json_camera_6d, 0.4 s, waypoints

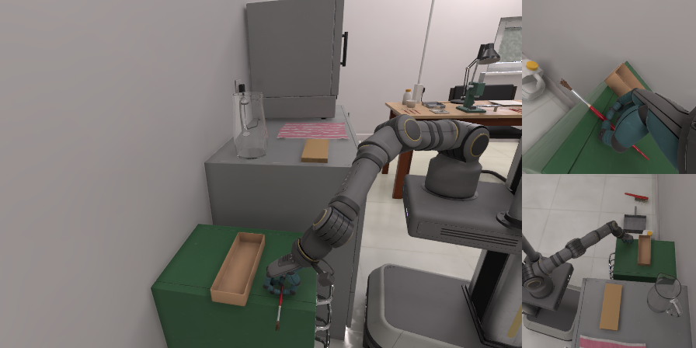R 47 279 615, 5 92 40, -98 -4 21, 0, tips 15 31 90, 16 45 91, 5 37 58. Camera 500, -5 -92 -40
{"arm": {"position": [0.047, 0.279, 0.615], "rotation": [-0.212, 0.398, -0.893, -0.976, -0.042, 0.213], "gripper": 0.000, "thumb": [0.015, 0.031, 0.090], "index": [0.016, 0.045, 0.091], "middle": [0.005, 0.037, 0.058]}}

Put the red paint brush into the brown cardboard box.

{"arm": {"position": [0.043, 0.219, 0.589], "rotation": [-0.212, 0.398, -0.893, -0.976, -0.041, 0.213], "gripper": 0.000, "thumb": [0.015, 0.034, 0.089], "index": [0.017, 0.043, 0.090], "middle": [0.005, 0.037, 0.054]}}
